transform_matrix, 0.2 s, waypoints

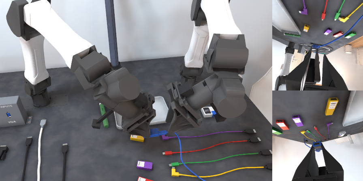R 366 50 103, 11 73 -67, -98 18 3, 21. L 385 116 139, -10 -76 -64, 99 -12 -2, 36. Camera 788 -53 615, -76 14 -64, 17 98 0
right matrix: -0.145 -0.984 0.108 0.366 -0.658 0.177 0.731 0.050 -0.738 0.035 -0.673 0.103; gripper: 0.021
left matrix: 0.062 0.993 -0.103 0.385 0.634 -0.119 -0.764 0.116 -0.771 -0.018 -0.637 0.139; gripper: 0.036

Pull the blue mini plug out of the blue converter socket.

right gripper: 0.011
left matrix: 0.085 0.989 -0.117 0.385 0.623 -0.144 -0.769 0.115 -0.777 -0.008 -0.629 0.137
